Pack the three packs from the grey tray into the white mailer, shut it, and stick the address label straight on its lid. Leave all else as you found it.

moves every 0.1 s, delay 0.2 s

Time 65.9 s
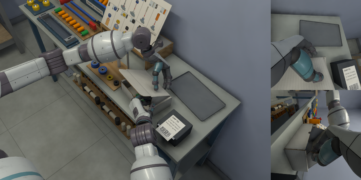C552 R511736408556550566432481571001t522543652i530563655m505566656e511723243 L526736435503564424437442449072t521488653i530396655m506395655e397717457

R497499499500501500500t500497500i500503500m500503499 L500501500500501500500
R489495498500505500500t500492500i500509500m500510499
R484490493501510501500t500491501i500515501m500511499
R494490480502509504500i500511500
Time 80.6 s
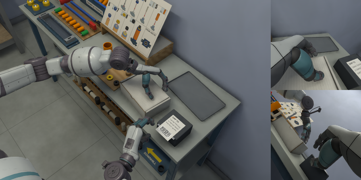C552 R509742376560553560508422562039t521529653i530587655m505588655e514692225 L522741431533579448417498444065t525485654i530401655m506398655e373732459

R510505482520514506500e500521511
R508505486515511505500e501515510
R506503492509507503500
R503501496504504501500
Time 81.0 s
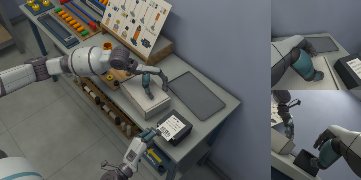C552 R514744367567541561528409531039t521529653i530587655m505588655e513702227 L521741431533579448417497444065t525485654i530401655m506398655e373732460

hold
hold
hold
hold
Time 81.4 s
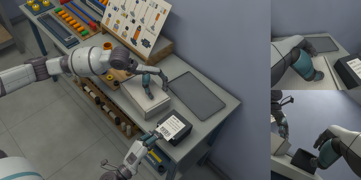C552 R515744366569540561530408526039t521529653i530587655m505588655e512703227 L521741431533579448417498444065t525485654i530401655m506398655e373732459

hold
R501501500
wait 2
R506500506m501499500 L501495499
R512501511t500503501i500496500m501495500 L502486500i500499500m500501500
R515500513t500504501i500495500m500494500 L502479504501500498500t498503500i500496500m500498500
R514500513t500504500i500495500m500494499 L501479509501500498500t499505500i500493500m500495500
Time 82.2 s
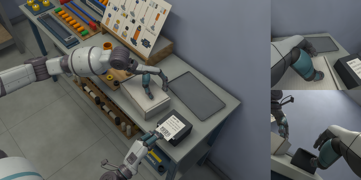C552 R516744366569540560530408527038t521529653i530587655m505588655e513703228 L522741431533579448417497444065t523485654i530401655m506399655e373732460

R513500512t500505500i500495500m500494500 L500479516503500495500m500495500
R511500511t500505500i500495500m500495500e505499509 L500480522505500493500i500496500e491492508
R507500507i500495500m500495500 L499483525505500492500
Rt500505500i500495500m500494500 L499483526505500492500
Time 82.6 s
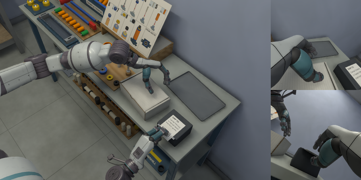C552 R522744372569540560530408526028t521533653i530581655m506580654e514704231 L522732434536579450417502444073t521489654i530396655m506395655e374729461

R500500500t500505500i500495500m500495500 L500484525505500492500
Rt500505500i500495500m500495500 L500484525505500492500
Rt500505500i500495500m500494500 L500487521504500494500
Rt500505500i500495500m500495500 L500490517503499495500
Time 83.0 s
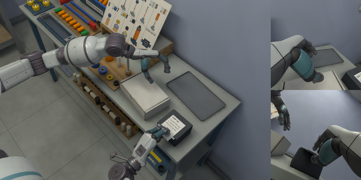C552 R524744374569540560530408527015t522539654i530575655m506574655e515704233 L522724445545578456418516445075t521490654i530394655m506394655e369726464

Rt500506500i500495500m500494500 L500494509502499497500
Rt500506500i500494500 L499499503501500499500
Rt500506500m500499500
Rt500503499i500498499m500498499
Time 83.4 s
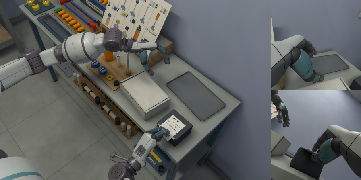C552 R524744374569540560530408527003t522545654i530569655m506567655e515704233 L523720453551577461420524445075t521490654i530394655m506394655e367725465

Rt500506497i500497498m500496498
hold
Rt500507498i499494499m500494498
hold
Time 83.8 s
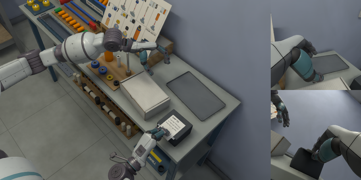C552 R524744374569540560530408527000t522547654i530567655m506567655e515704233 L522720453551577461420525445075t521490654i530394655m506394655e367725465

hold
Rt500508498i500496498
R501499500 L501500500
R502490501500500501500
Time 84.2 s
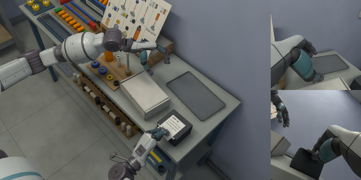C552 R524744374569540560529408526000t521547654i529566655m505566655e515704233 L522720453551577461420525445075t521490654i530394655m506394655e367725465

R503479503
R501472506499500501500
R498469510499500501500e505489503
R491466520499500501500e509493515
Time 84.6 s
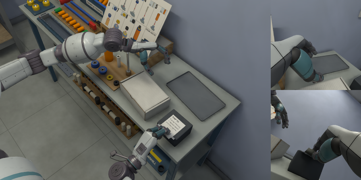C552 R524740374569540561530408526000t521548653i530565654m505565655e515702232 L523720453551577461420525445075t521490654i530394655m506394655e367725465

R486465530499500501500e512500529
R482473541499501501500e515509546
R479484548500503501500e516518561
R478493552500504500500e512523571
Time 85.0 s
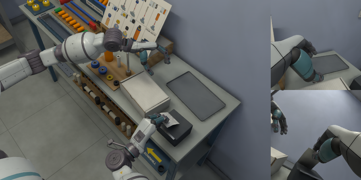C552 R521726383568542560532409528000t521548653i530566655m505564655e519700238 L523719453551577461420525446075t521490654i530394655m506394655e367725465

R478500553500504500500e507525573
R479501553500504500500e501524573
R478502552500505500500e498521572
R479502550500504500500e493518568
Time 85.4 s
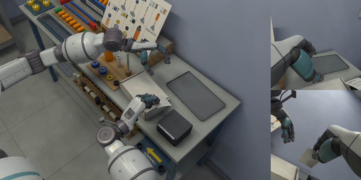C552 R512722404570543556534410527000t521548653i530566655m505564655e524708266 L523720453551577461420525445075t521490654i530394655m506394655e367725465

R480502547500503500500e490515561
R485501536500503499500e490511547
R490500524e492506532
R495500512500501500500
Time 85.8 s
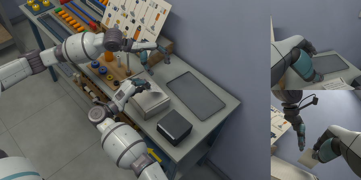C552 R504723425574543552535410525000t521548653i530566655m505564655e521716295 L523720453550577461420525445075t521490654i530394655m506394655e367725465

hold
hold
hold
R499508500499498500500
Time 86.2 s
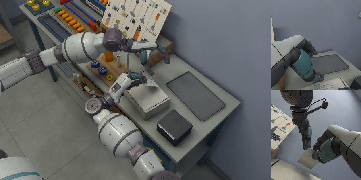C552 R501722432575543550536410524000t521548653i530566655m505564655e519718304 L523720453551577461420525445075t521490654i530394655m506394655e367725465

R498516500498497500500
R497520499497497500500e500503493
R496519498497497501500e500502495 L500502499
R495516498497498502500e499503496 L500511497
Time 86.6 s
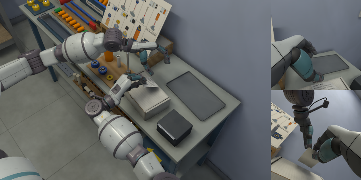C552 R500727432574544551535410527000t521548653i530566655m505564655e519720302 L523720453551577461420525445075t521490654i530394655m506394655e367725465

R495515497497499503500e498506497 L500523495
R495512497498500503500e498505498 L500530494
R496512497498500503500e498505499 L500532493
R498506499499500502500 L500525494
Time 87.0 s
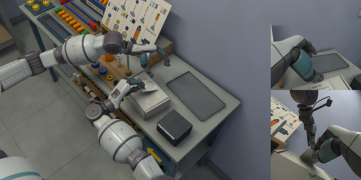C552 R498734431571548551537413532000t521548653i530566655m505564655e518722301 L522726451550577461420525446075t521490654i530394655m506394655e365729463

L499520496
L500513498
R500500500499500501500 L500510499e497501499
R501499500496500506500 L500509500
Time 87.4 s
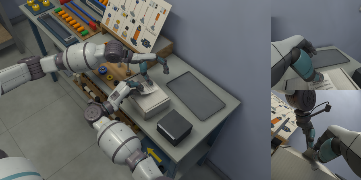C552 R497736430570550550539414533000t521548653i530566655m505564655e518722301 L522735449551577461420525446075t521490654i530394655m506394655e364733461

R502499501493500512500 L500511501
R502499502491500514500 L500511500
R503499502490500514500e504491503 Lt495503500
R504500502490500515500 Lt494504499
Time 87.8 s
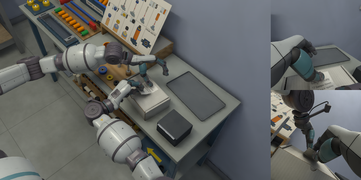C552 R497736430565559547546419537000t521548653i530566655m505565655e518721301 L522737450550577460420524446073t525488654i530394655m506394655e363733461

R504500503491500514500 Lt493505499
R503500502494500509500 Lt492506499
Lt491506500
Lt491506500
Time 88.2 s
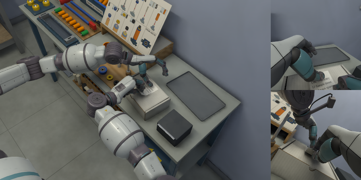C552 R498737431551577538561436547000t521548653i530566655m505565655e519718301 L522738449550577459419523446073t526487653i530394655m506394655e363733462

Lt490507500
Rt501505498i500497499m501497498 Lt489507499
R501499500t500502500i500499500m500499500 L502510500t489508499
R500499500t500499500i500501500m500501500 Lt489508499
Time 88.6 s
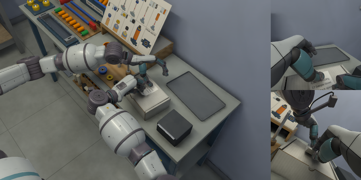C552 R498737431549579536563439549000t521548653i530566655m505565655e519718302 L522738449550577459419523446073t525488653i530394655m506394655e364733462

R499499500 L502511500t488508499
R499499499t500499500i500501500m500501500e501497501 Lt488509499
R498499498t500499500i500501500m500501500e502496500 Lt487509499
R497499498t500497500i500503500m500503500 L501512499
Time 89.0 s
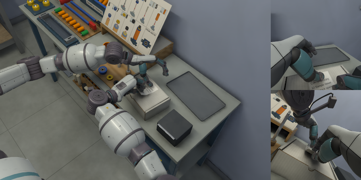C552 R497737430549579536563439549000t521547654i530567655m505566655e520718302 L522737449550577459419523445074t524488653i530394655m506394655e364733462

R495499497t499493499i500508499m500509499 L501512499t486509499
R494499496t499489499i500510500m500513499 Lt485508498
R494499496t499487499m500510500
R494499497t500489499m500504500 Lt484503498
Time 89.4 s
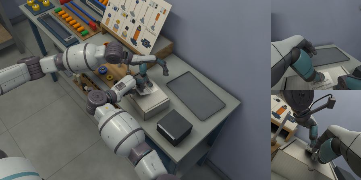C552 R497736430549579536563439548005t522544654i530570654m505570655e520717302 L522737449549577459419523445077t524491654i530394655m506394655e364733462

Rt500492499 Lt484499499
Lt484496499
Rt500496500 Lt483494499
Rt500501501 Lt483493499
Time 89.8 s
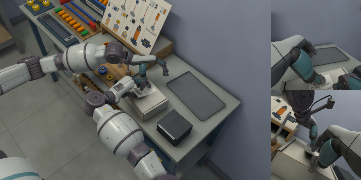C552 R495736428550579536563439548024t521534652i530578655m505579655e519718302 L522737449549577458419522445084t524499653i530394655m506394655e364733462

Rt500506501 Lt483492498
Rt500507501 Lt483492498
Lt483491498
R501502501500500500500 Lt482490498
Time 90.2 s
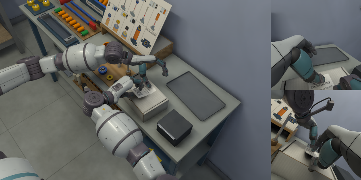C552 R494735428549579536563439549024t521534653i530578655m505579654e519718302 L522737449549577458419522445081t523496653i530394655m506394655e364733462

R495502496502500497500 L502512502t482489498
R489503491504501494500 L501512502t482488498
R481504486507501491500e495510501 L501511502t482488498
R475504483508501488500e494511503 L501511502t483488498
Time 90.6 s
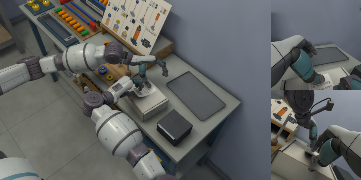C552 R493735427551578537561437548021t521538653i530578655m505579654e519718302 L521737448549577458419521445080t522495653i530394655m506394655e364733462

R474507481509502486500e490520502 L500510503503499497500t483488498
R476511483509502486500e482535496 L500510503
R483524488508502490500e476546486 L500510502t485491499
R491534493506501493500e473547479 L500509502t486493499
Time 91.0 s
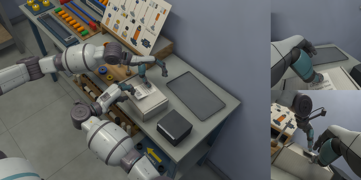C552 R484736420563564544551423538020t521538653i530578655m505578654e516724302 L521737448549577459420522445074t520489653i530394655m506394655e363733461

R499534498504500496500e477538479 L500509502
R503527502503500497500e486523486 L500509502t487497498
R507517505 L500508502t488498498
R508511506500500500500 L498508501t489500499
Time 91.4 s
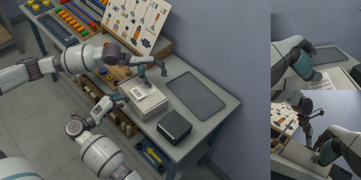C552 R479746416570552549542415530020t521538653i530578655m505578654e507742295 L520737447550576460420523444070t518485653i530394655m506394655e362734461

L494508498502499499500t489502499
R502503502 L489507494t490504499
L485507492t490508499
L484507490t492513499
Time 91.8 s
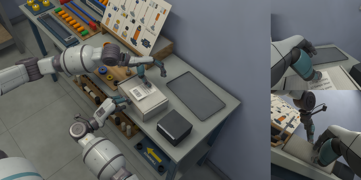C552 R481751418571550549541414529020t521538653i530578655m505578654e505744293 L518737446551576461421524443064t518479653i530394655m506394655e360736461

L484507490t494516499
L485507490t496519499
L485508489t497520499
L484508488t497522499e484502500
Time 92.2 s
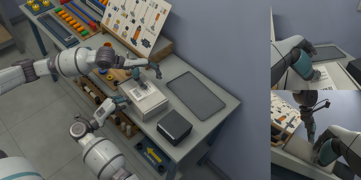C552 R481751418571550550541414529020t521538653i530577654m505578654e505744293 L512737442552576462421525444063t516478652i530394655m506394655e354737461

Ri500502500 L485508489t497523499
L485507489t497521499
L486507489
Ri500503501m501501500 L487505491t496516498
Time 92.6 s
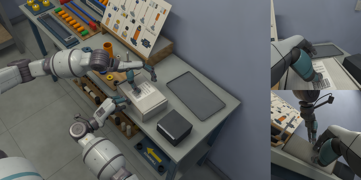C552 R481751418571550550541414529020t521538653i530577654m505578654e505744293 L506737438552577462421525444073t519488653i530394655m506394655e349737461

L492495495
R501500499 L495484499t495508498
R500499493500500499500 L494472502t500496501
R497499485501500499500 L489466504t503488502
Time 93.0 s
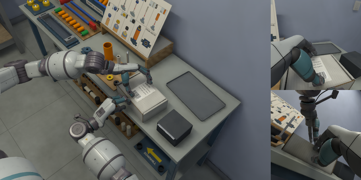C552 R481751418571550549541414529021t521538653i530578655m506579654e505744293 L501736435551577461421524444089t518504651i530394655m506394655e345737461

R494498476502500498500i500499500 L479462508t504487502e486477514
R492498469502500497500e497506473 L471461512e476473516
R492497464502500497500e492510464 L466460515
R491498462502500497500e493508464 L465462514
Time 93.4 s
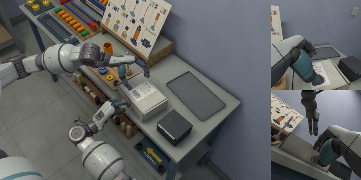C552 R480750410572548550539412527021t521538653i530579655m506579654e505745285 L495721437552577462421525444078t520493653i530394655m506394655e340729467

R493497465502500496500e494505468 L466461514
R494499470502501497500e489509468 L469465513
R496499478502501498500e489508474 L476473511
R497499485 L484481508500501500500
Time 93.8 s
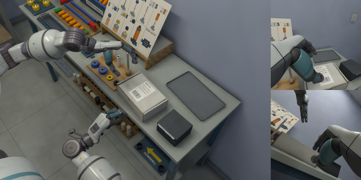C552 R477749396573544552536410525021t521538653i530578655m506579654e503747273 L482706442552577462421525444076t521491653i530394655m506394655e331720470

R498501493500500499500 L492492504
R500501498 L498498502
hold
hold
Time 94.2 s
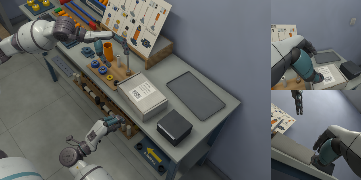C552 R475748389574542552534409524021t521538653i530578655m506579654e500749265 L474697446551577462421525444076t521491653i530394655m506394655e324714472

hold
hold
L500500500
hold
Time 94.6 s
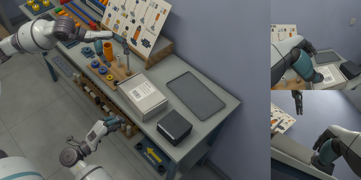C552 R476748389575541552534409524021t521538653i530578655m506579654e500749265 L474698446551577461421525445076t521491653i530394655m506394655e324714472

hold
hold
hold
hold
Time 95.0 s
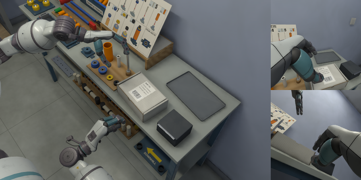C552 R476748389575541552534409524021t521538653i530578655m506579654e500749265 L474698446551577461421525445076t521491653i530394655m506394655e324714472

hold
hold
hold
hold
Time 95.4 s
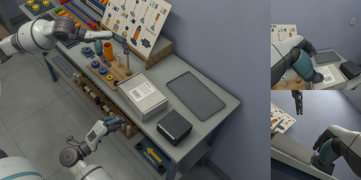C552 R476748389575541552534409524021t521538653i530578655m506579654e500749265 L474698446551577461421525445076t521491653i530394655m506394655e324714472

done
